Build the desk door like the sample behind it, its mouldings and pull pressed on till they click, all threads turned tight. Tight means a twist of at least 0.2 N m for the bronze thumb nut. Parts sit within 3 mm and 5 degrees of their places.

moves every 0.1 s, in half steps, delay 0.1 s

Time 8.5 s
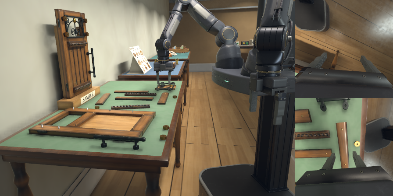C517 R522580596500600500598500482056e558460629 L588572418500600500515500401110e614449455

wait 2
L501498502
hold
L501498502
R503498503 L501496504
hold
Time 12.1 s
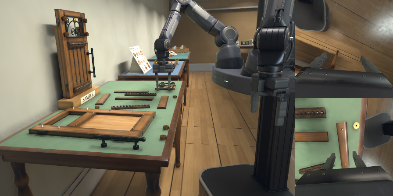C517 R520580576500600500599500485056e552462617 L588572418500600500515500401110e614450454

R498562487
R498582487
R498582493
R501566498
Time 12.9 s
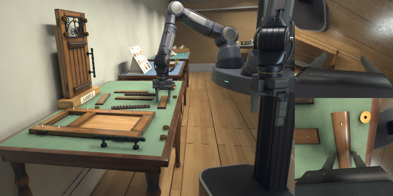C517 R519601573500600500599500485056e541476608 L588572418500600500515500401110e614450454

hold
R501498502500500500497
hold
hold
R502498501500500500497
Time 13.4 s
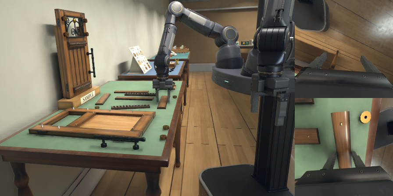C517 R519601573500600500599500485053e541476608 L588572418500600500515500401110e614450454

hold
R502500501500500500497
R501500502
R501500502500500500497
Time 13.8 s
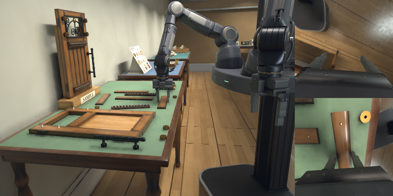C517 R519601572500600500599500485047e541476608 L588572418500600500515500401110e614450454

R501498502
R501498502500500500497
R501490502
R502476501
R500464500499510502500
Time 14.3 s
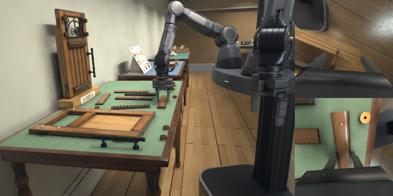C517 R519600573500600500599500485046e542476608 L588572418500600500515500401110e614450454

R497458497501524504500
R495462496503542505500
R494468498505562506500
R494474498507572506500
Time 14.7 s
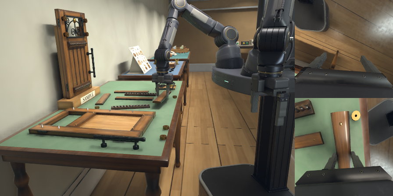C517 R518592572498600502592503462046e545469607 L588572418500600500515500401110e614450455

R493478496507574504500e512482462
R490478493507574504500e509490463
R490480493509574505500
R490482493510574503500
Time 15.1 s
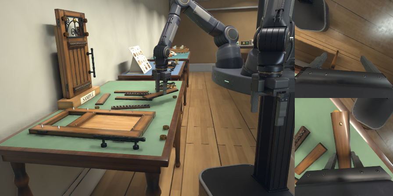C517 R516588571497600509558509419046e549465599 L588572418500600500515500401110e614449454

R488482490508574500500
R488484490509574498500
R489486488509574498500
R492488491507564498500
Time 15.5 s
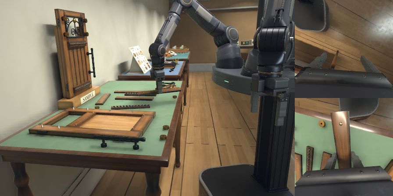C517 R513584568504599516507515401046e550465590 L588572418500600500515500401110e614449454

R493490494504548499500
R497494497502530499500
hold
R499498502500502500500
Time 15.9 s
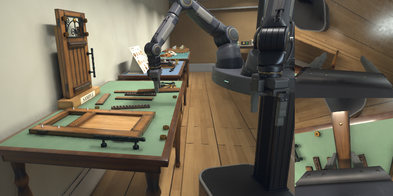C517 R512583566510598516476519405046e550467586 L588572418500600500515500401110e614449454

R501498502
hold
B502502500
B508507500
B516515500
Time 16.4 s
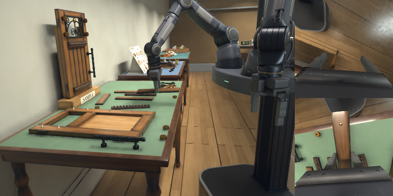C517 R512583566510598516476518405046e549467586 L588572417500600500515500401110e614449454

B525524500
B533531500
B539536500
B543540500
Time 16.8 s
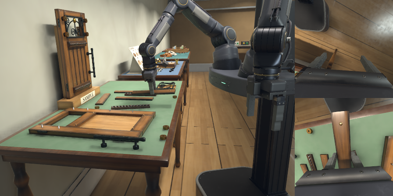C517 R503583556510598516476518405046e541467575 L579572407500600500515500401110e605450443

B546543500
B548545500
B548545500
B545543500
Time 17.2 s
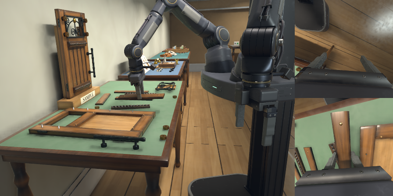C517 R486583535510598516476519405046e524467554 L562572386500600500515500401110e589450422

B541539500
B537534501
B531528501
B523521500
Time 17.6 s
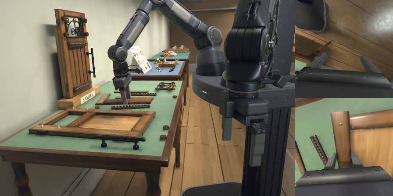C517 R471583515510598517476519405046e509467534 L547572366500600500515500401110e573449403

B515514499
B505506500
hold
hold
